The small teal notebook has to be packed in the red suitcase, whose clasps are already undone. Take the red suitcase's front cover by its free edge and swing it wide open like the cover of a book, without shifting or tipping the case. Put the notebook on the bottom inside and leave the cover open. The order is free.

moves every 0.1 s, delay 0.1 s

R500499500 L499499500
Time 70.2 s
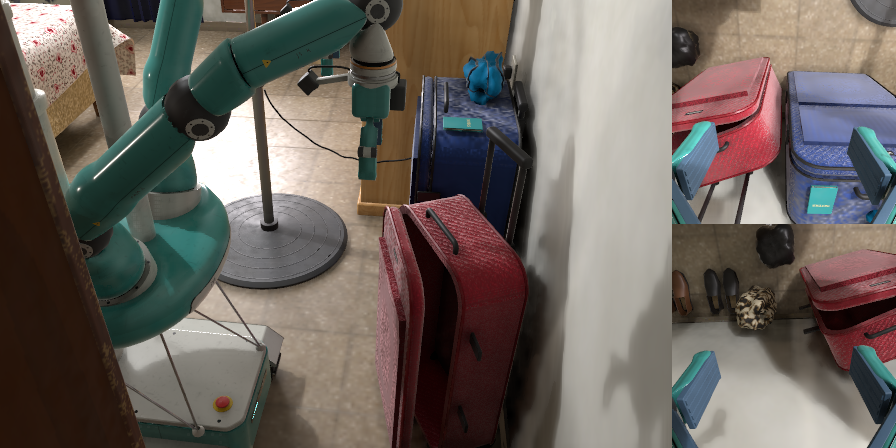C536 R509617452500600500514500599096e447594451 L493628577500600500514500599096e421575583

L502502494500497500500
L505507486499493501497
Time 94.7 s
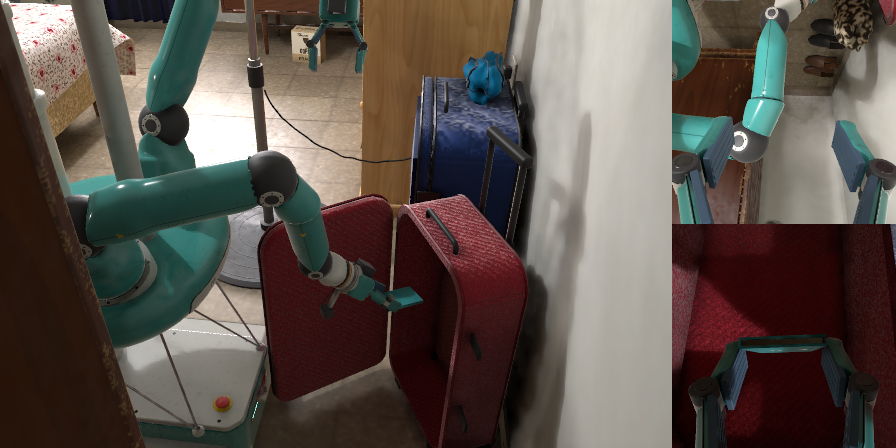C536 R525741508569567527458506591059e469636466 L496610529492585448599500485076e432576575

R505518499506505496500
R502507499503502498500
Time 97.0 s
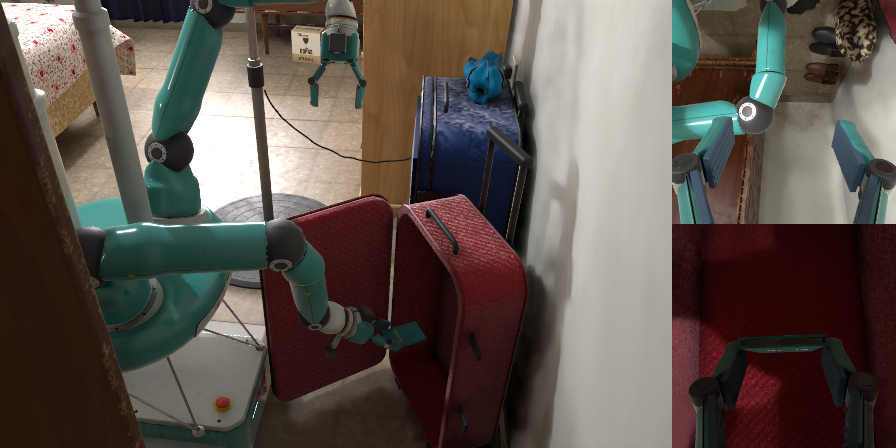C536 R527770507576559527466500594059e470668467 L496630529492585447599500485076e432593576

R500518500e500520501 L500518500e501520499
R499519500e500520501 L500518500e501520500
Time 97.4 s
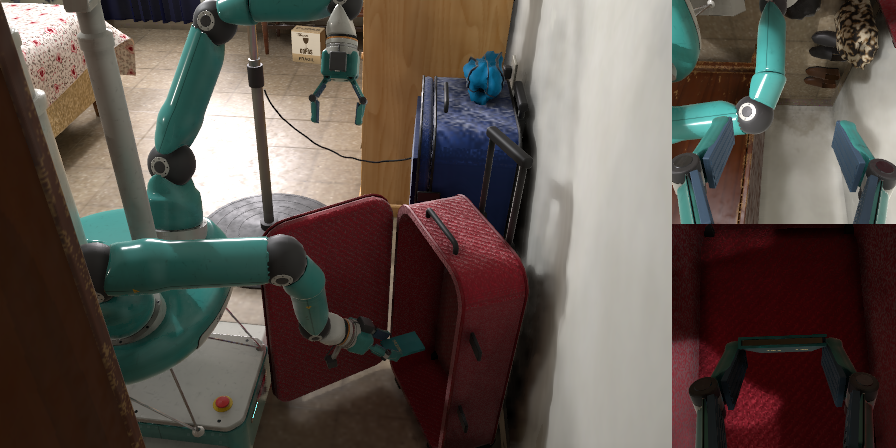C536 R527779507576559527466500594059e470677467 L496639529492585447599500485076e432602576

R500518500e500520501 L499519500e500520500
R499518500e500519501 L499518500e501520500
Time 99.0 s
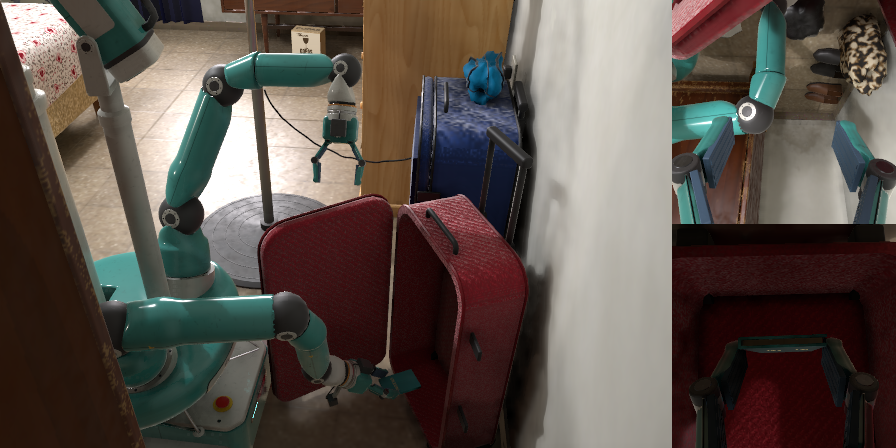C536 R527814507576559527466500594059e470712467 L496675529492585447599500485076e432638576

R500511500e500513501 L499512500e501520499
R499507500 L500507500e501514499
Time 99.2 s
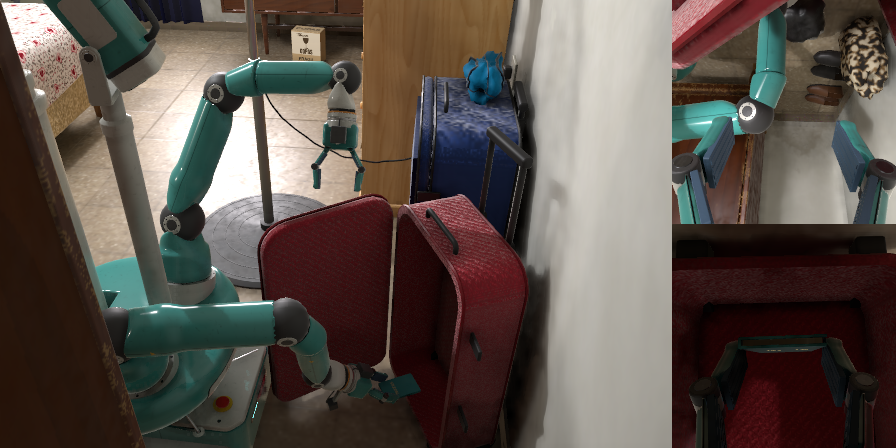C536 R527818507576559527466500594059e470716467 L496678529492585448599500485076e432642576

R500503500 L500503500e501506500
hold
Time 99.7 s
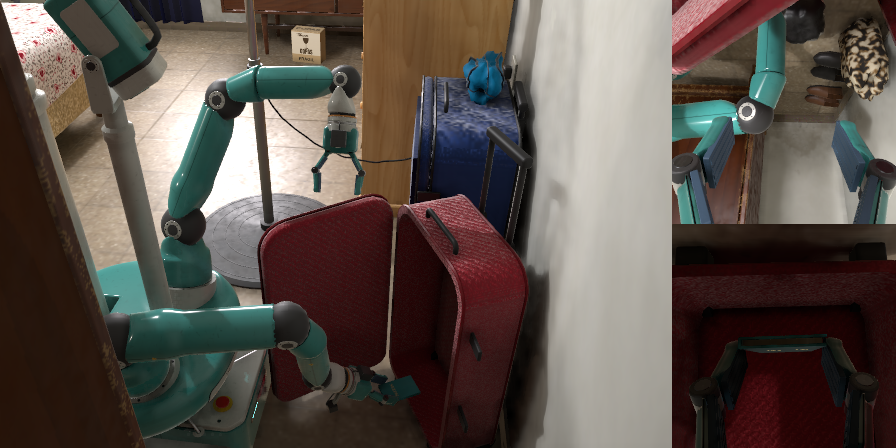C536 R527820507576559527466500594059e470719467 L496680529492585448599500485076e432646575

R509504503
R518510506
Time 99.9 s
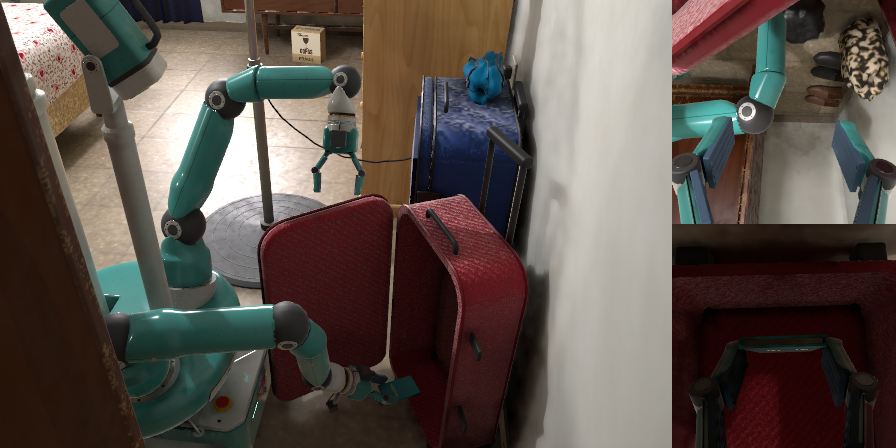C536 R527820507576559527466500594059e470719467 L496680529492585447599500485076e432646575

R525515509
R530517511
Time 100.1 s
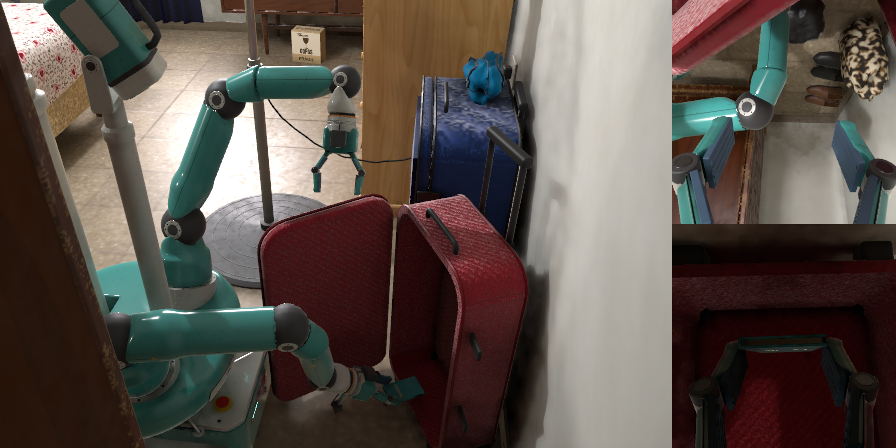C536 R531822509576559527466500594059e470722468 L496680529492585448599500485076e432646575

R532518511
R532518511
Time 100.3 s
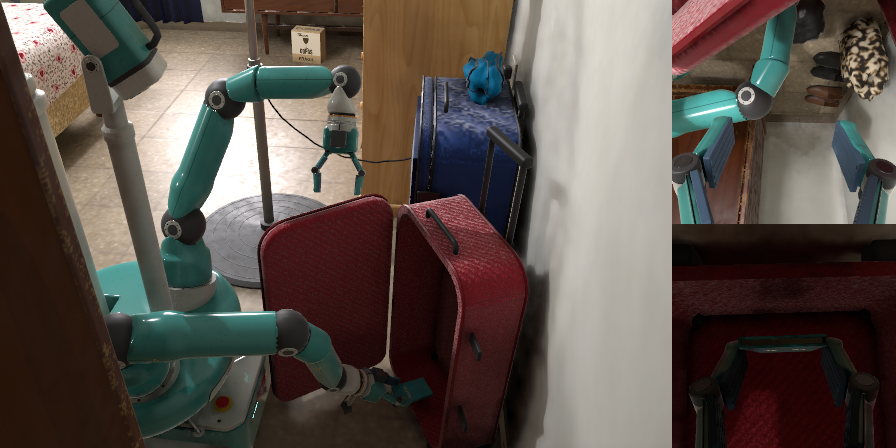C536 R538826511576559527466500594059e470729470 L496680529492585448599500485076e432646575

R528518510
R521518508
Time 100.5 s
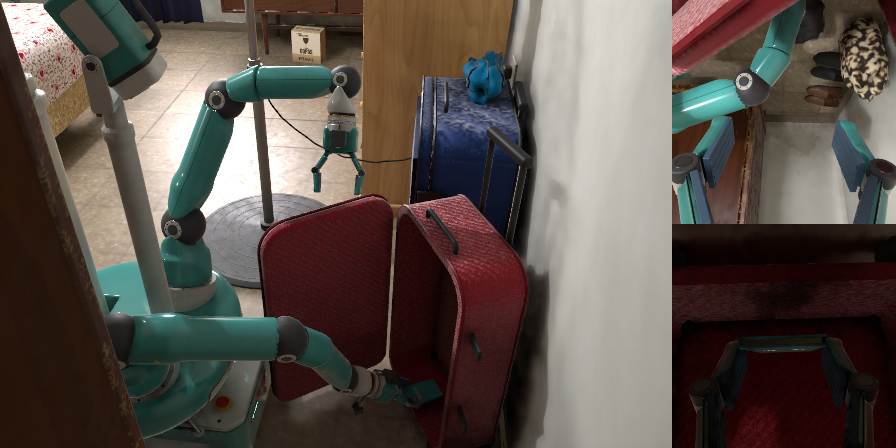C536 R545831514576559528466500594059e468737473 L496680529492585448599500485076e432646575

R512516504
R505514501
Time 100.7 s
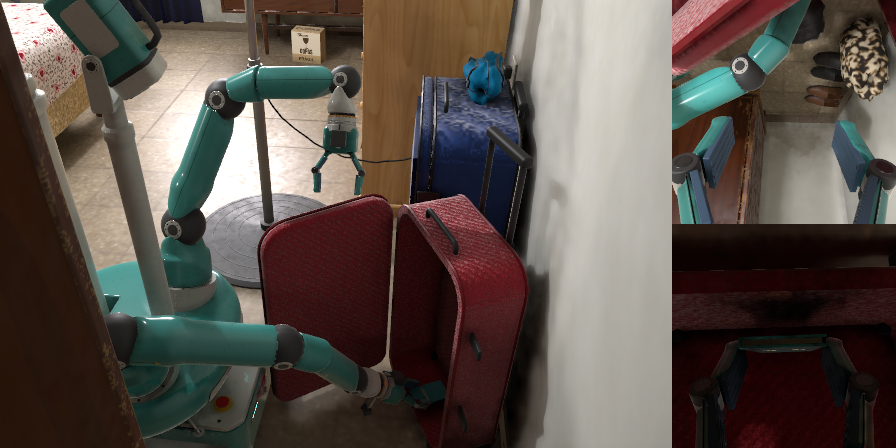C536 R550835516576559528466500594059e465746476 L496680529492585448599500485076e432646575

R503512500
R502510501
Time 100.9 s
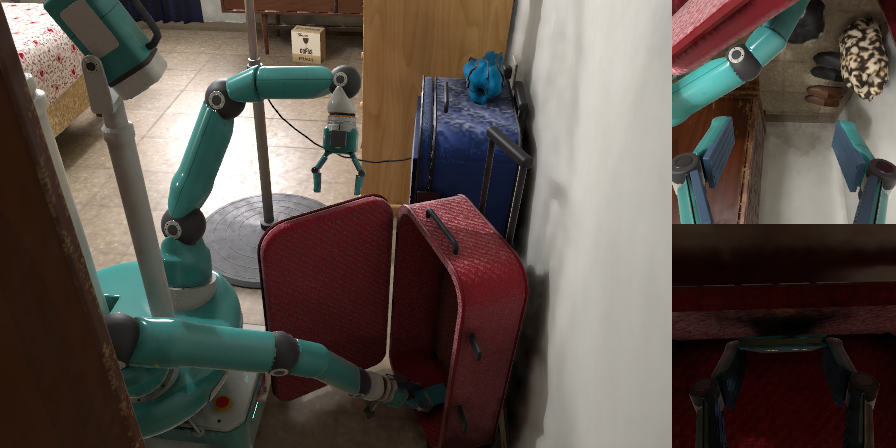C536 R552838516576559528466500594059e463752477 L496680529492585448599500485076e432646575

hold
R499500500
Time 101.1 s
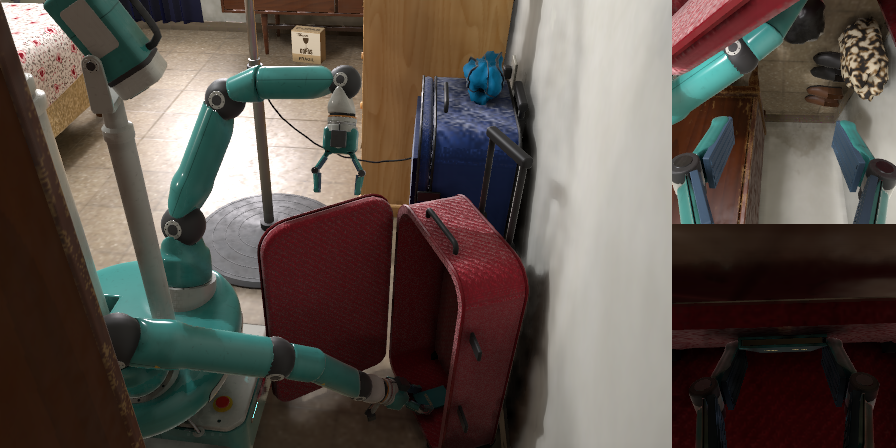C536 R552841516576559528466500594059e460757478 L496680529492585448599500485076e432646575

hold
hold
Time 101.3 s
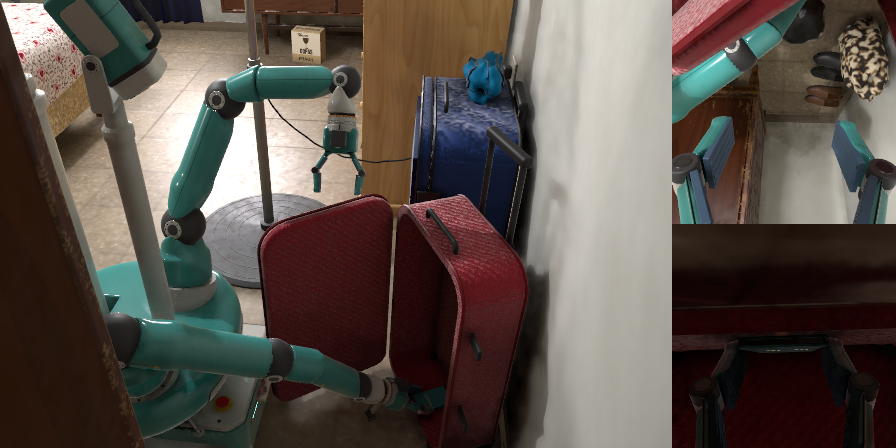C536 R552841516576559527466500594059e460758479 L496680529492585448599500485076e432646575

R500499500500501500517
hold
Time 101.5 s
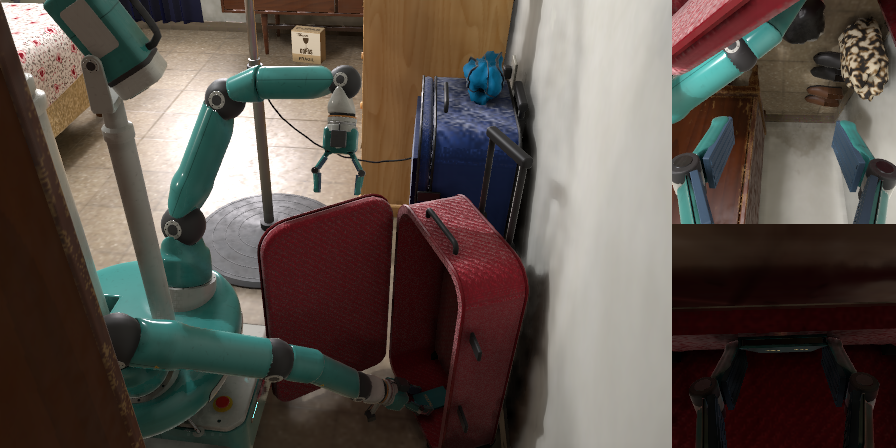C536 R552841516576559527466500594059e460757479 L496680529492585448599500485076e432646575

hold
hold
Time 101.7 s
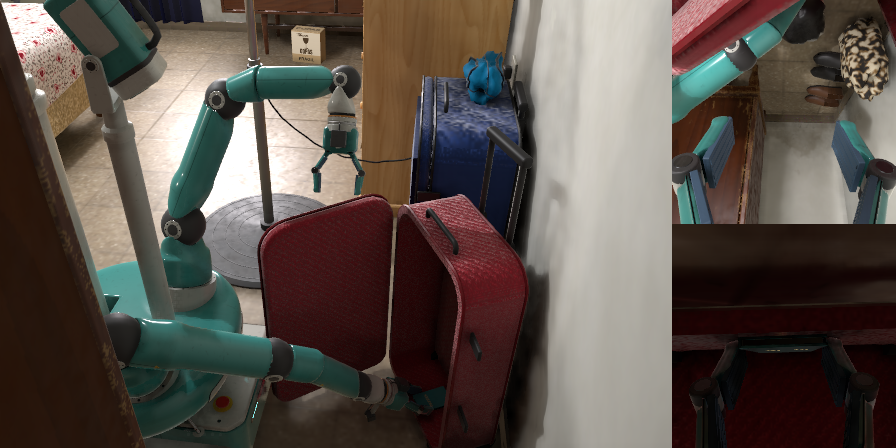C536 R552841516576559527467500594060e460758479 L496680529492585448599500485076e432646575

hold
hold
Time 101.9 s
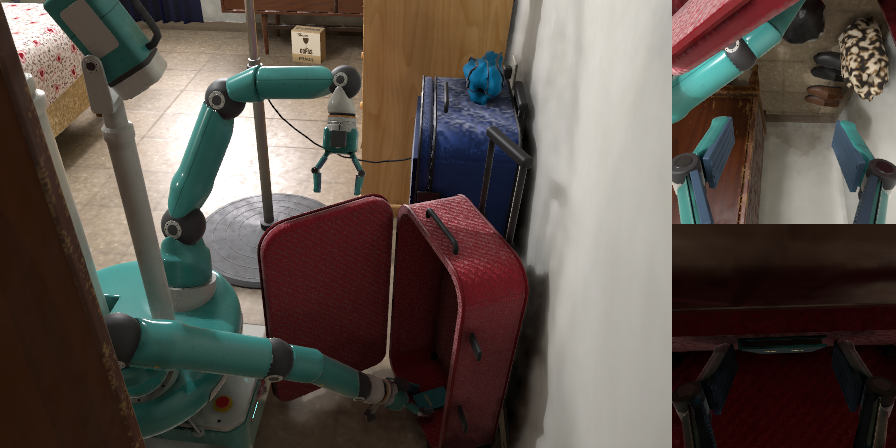C536 R552841516576559527467500594076e460758479 L496680529492585448599500485076e432646575

R499497500
R496488498
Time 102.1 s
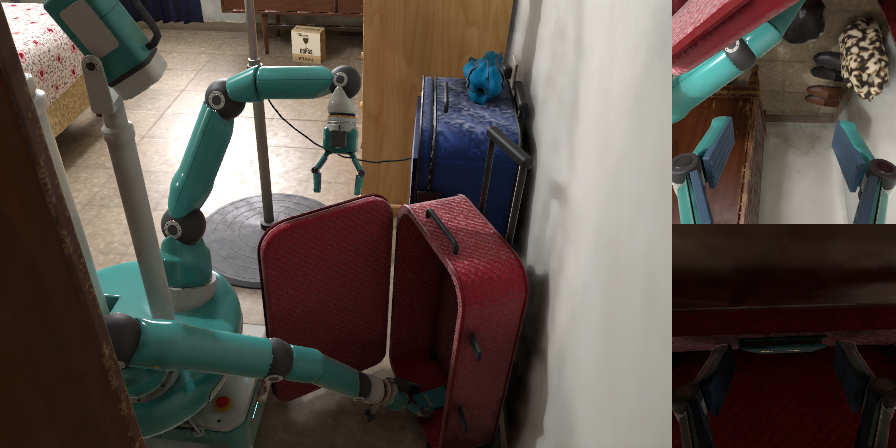C536 R552841516576559527467500594076e460758479 L496680529492585448599500485076e432646575

R492477497
R483471494500500500503
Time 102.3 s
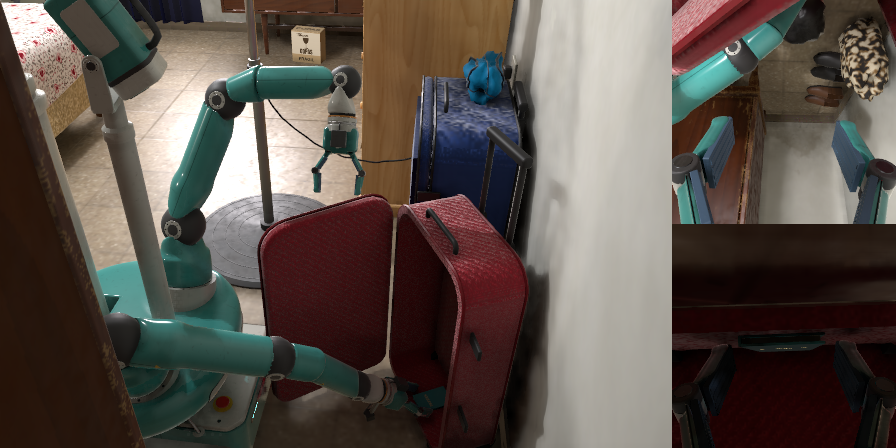C536 R551840516576559527467500594076e462753478 L496680529492585448599500485076e432646575

R475470491500499500506
R469468489
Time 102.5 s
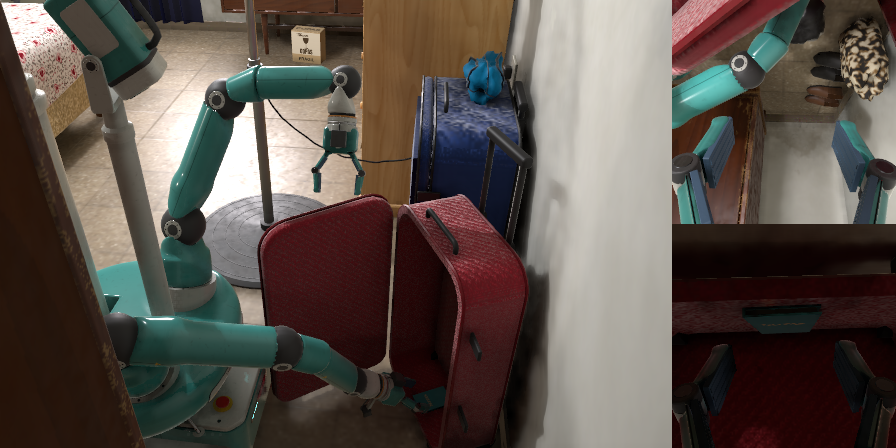C536 R548834515576559527467500594076e466742475 L496680529492585447599500485076e432646575

R464469488500500500503
R462470487
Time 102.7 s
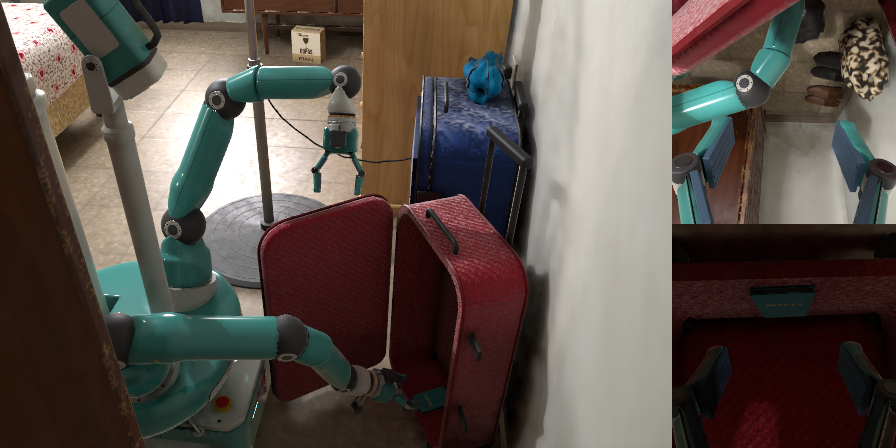C536 R541827512576558527466500594082e469731471 L496680529492585447599500485076e432646575

R464471487
R471475490
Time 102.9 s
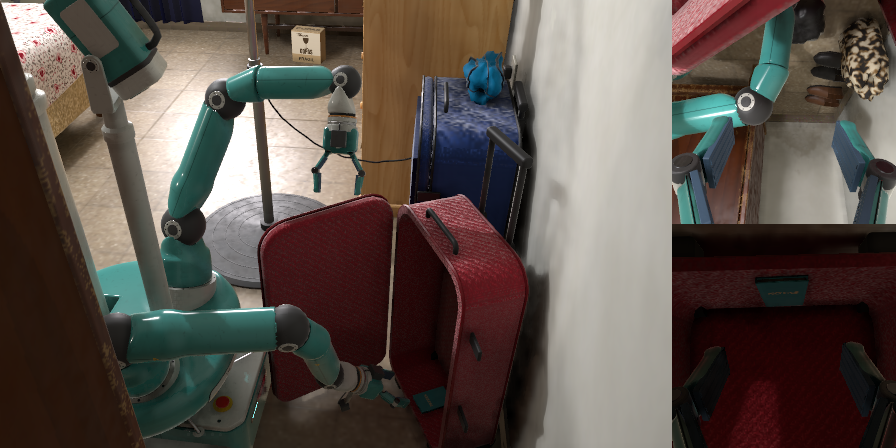C536 R533820509576558527467500594084e470721468 L496680529492585447599500485076e432646575

R478482493
R487490496
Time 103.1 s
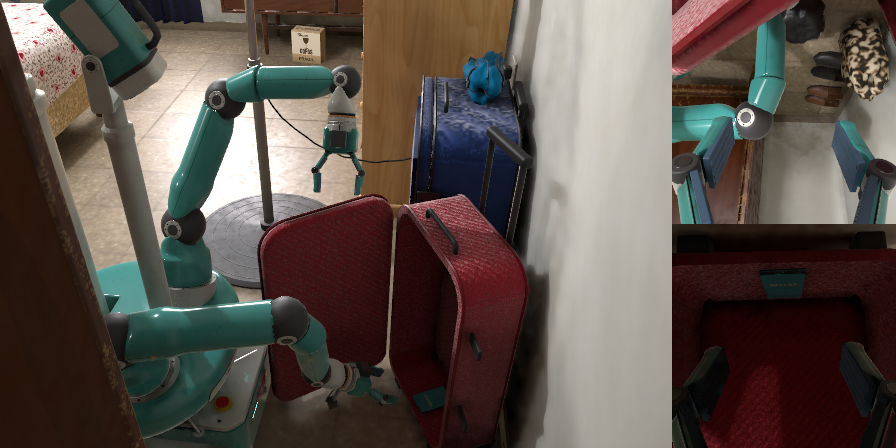C536 R526815507576558527467500594084e470714466 L496680529492585447599500485076e432646575

R496496498
hold
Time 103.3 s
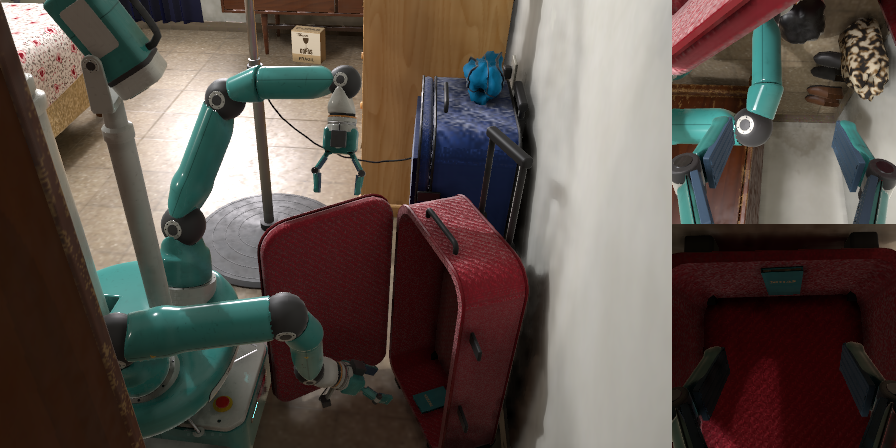C536 R523813506576558527467500594084e470711465 L496680529492585447599500485076e432646575

hold
hold
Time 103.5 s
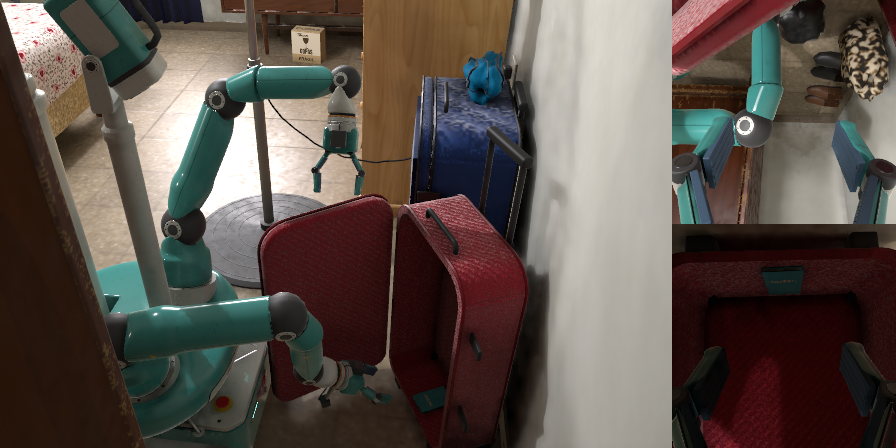C536 R523813506576558527467500594084e470711465 L496680529492585448599500485076e432646575

hold
hold
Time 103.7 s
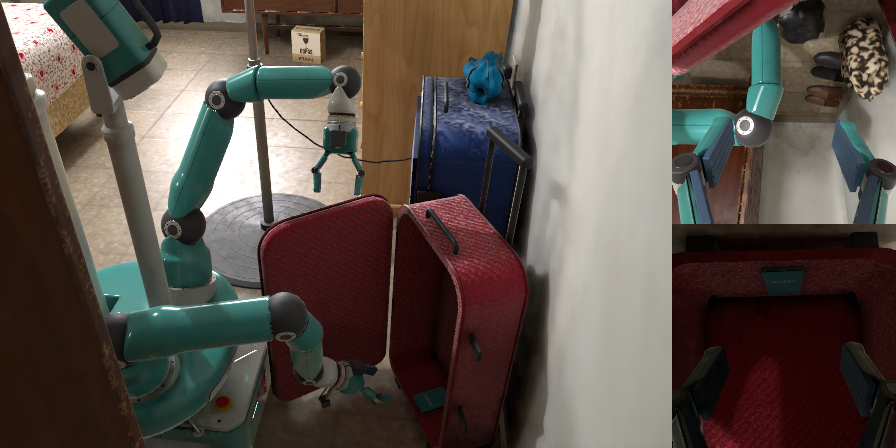C536 R523813506576559527467500594084e470711465 L496680529492585448599500485076e432646575

hold
hold
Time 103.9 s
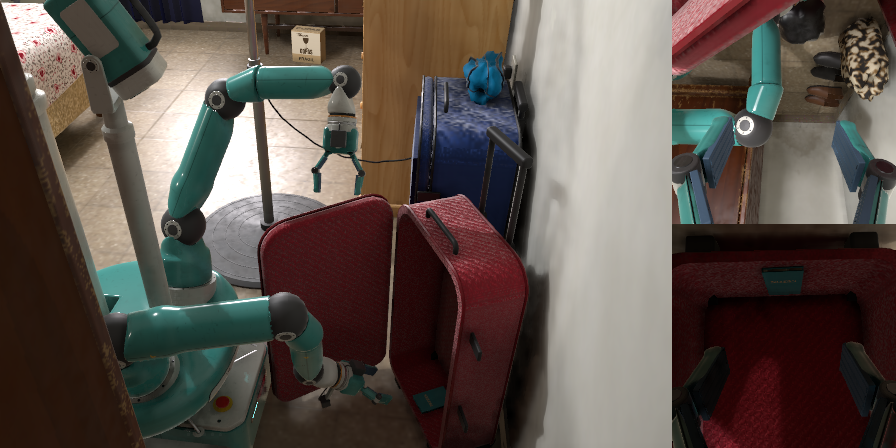C536 R523813506576559527467500594084e470711465 L496680529492585448599500485076e432646575

hold
hold
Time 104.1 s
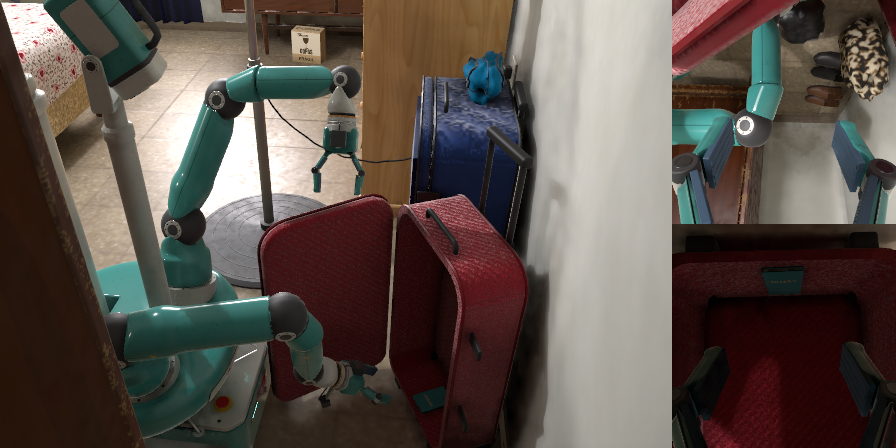C536 R523813506576559527467500594084e470711465 L496680529492585448599500485076e432646575

done
